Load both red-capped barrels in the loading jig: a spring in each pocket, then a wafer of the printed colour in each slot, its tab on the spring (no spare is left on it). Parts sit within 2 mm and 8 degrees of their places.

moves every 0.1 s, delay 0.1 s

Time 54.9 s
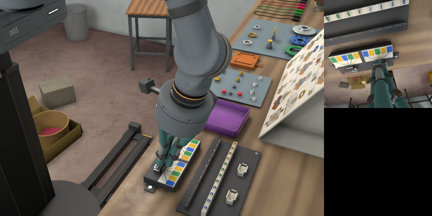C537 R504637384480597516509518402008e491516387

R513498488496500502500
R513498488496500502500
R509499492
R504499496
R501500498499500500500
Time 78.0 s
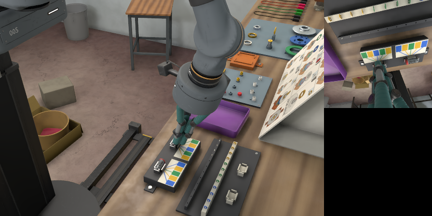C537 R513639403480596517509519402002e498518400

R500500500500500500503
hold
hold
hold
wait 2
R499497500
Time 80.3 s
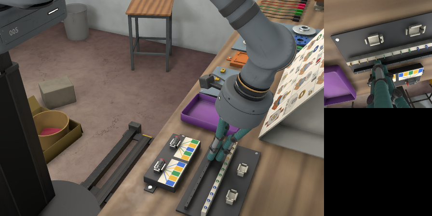C537 R533643394477597511508513401008e504537401

hold
hold
hold
hold
hold
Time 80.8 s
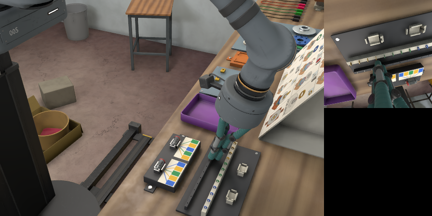C537 R533643394477597511508513401003e504538401

hold
hold
R500495499
R497490501
R483487508501500499500
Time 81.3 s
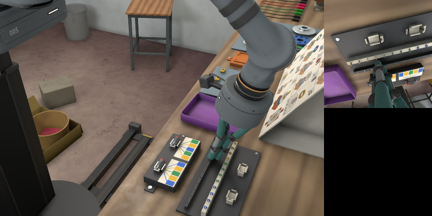C537 R533642394477597511508513401002e504537401

R468487516503500499500
R459488520504500499500
R458492520504500499500
R470496515503500500500
R484500508
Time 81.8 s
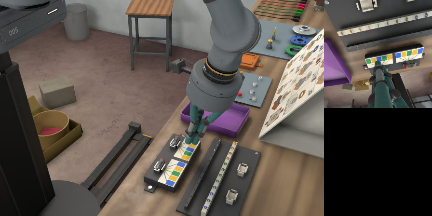C537 R518636401480597515509517402002e499517401

R494503503501500501500
R499506501
R500505500
hold
R500501500
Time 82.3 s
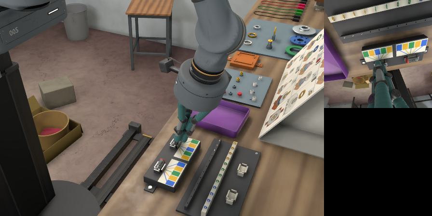C537 R513638403480597516508518402002e498517401

hold
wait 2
R499502500
R499503501
R499502501
R499501501
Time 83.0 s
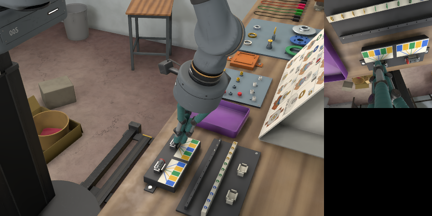C537 R513639403480597516508518402002e498517400

R499500500
hold
hold
R500500500500500500510
R500500500500500500503
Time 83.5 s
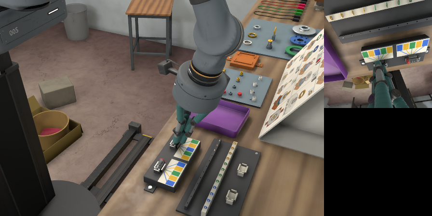C537 R513639403480597516508518402004e498517401

hold
hold
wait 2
R500497500
R503494499
R519495495499500501500
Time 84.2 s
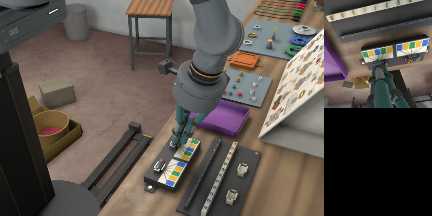C537 R513638403480597516508518402008e498517401

R536500491497500501500
R545507489496500502500
R546511489496500502500
R533509492
R518506495498500500500
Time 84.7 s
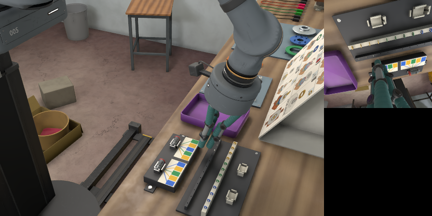C537 R530639400477597512508514401008e504530403

R507505497
R503507499
R501506500
R501504500
hold
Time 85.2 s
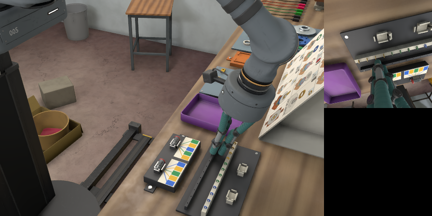C537 R535642399477597510508513401008e506538404

hold
R500500500500500500492
hold
hold
hold
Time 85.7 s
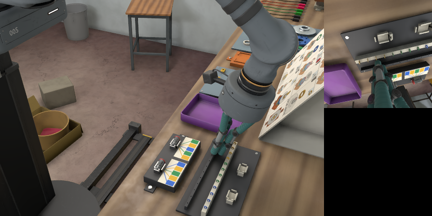C537 R535643399477597510508513401004e506538404

hold
hold
hold
hold
hold
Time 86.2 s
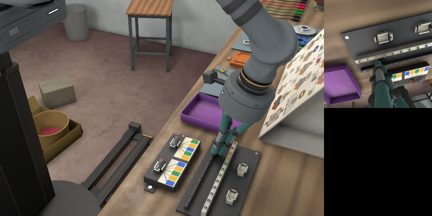C537 R535643399477597511508513401002e506538404

hold
hold
hold
R503501498500500499510
hold
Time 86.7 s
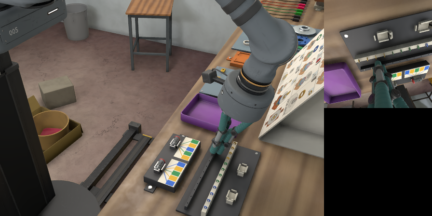C537 R535643399476596511508513401002e506538404

hold
hold
hold
R500501501500500500492
hold
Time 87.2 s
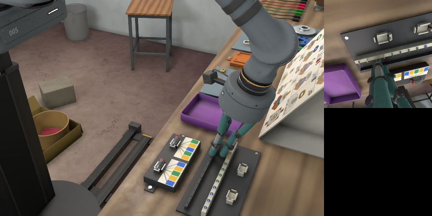C537 R535643398477597511508513401016e506538404

hold
hold
hold
hold
hold
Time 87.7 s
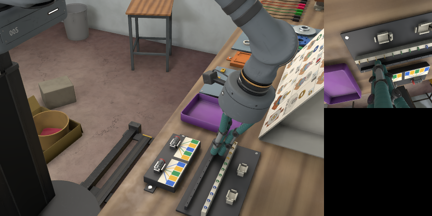C537 R535643399477597511508513401005e506538404

R500500500500500500503
hold
hold
hold
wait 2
R500496500
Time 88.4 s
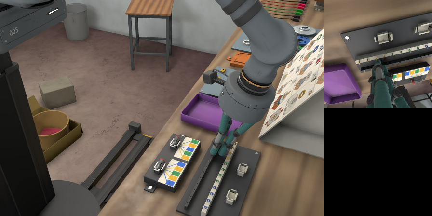C537 R535643399477597511508513401008e506538404

R500493501
R503492507
R507494514
R510498519
R509501519
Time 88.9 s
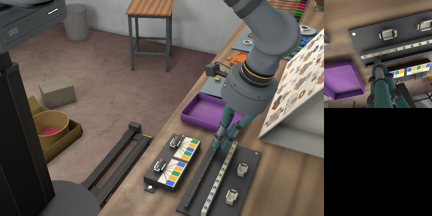C537 R537640403477597511508513401008e506536406

R506502513
R503503506
R501505501
R500506500
R500506500
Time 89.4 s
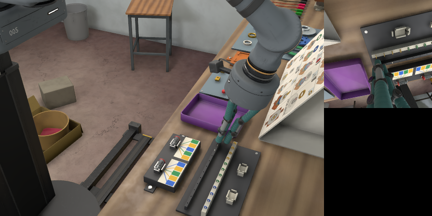C537 R539642407477597511508513401008e508539410

hold
R501503500
hold
hold
R501501500500500499503
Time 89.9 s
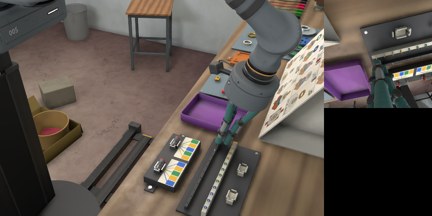C537 R539642407476597511508513401008e508540410

R501498500500500499503
R503498499500500500503
R504498497500500500496
hold
hold
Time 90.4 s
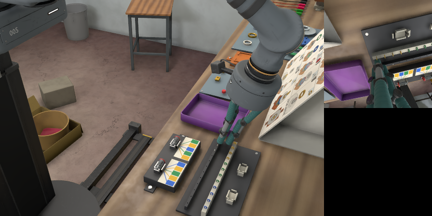C537 R540641407477597511508513401008e508540410

R501500500
hold
hold
hold
R495500493500500500504
R490499486
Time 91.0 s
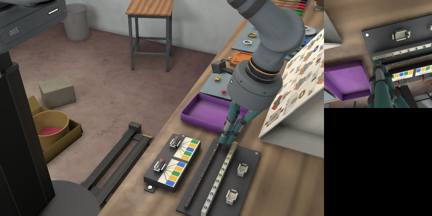C537 R541641407477597511508513401005e508541410

R488499482
R489500484
R492501489
R496501495
hold
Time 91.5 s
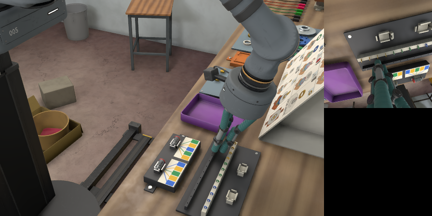C537 R536641399477597511508513401008e506537404

hold
hold
R500502500
R500503500
R500503500
R500503500
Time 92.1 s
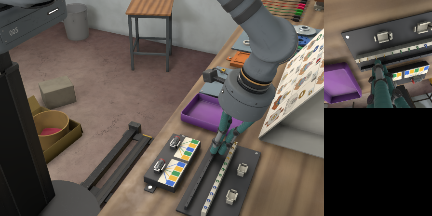C537 R535642399477597511508513401008e506537404

hold
hold
R500501500500499500495
hold
R500501500500500500493
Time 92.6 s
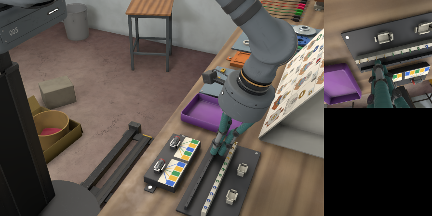C537 R535643399477597510509513401005e506538404

R500500499
hold
hold
hold
hold
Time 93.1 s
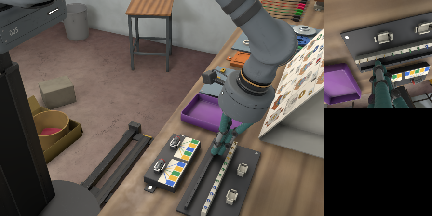C537 R535643399477597511508513401002e506538404

hold
hold
R501495500
R498490501
R482487505501500499500
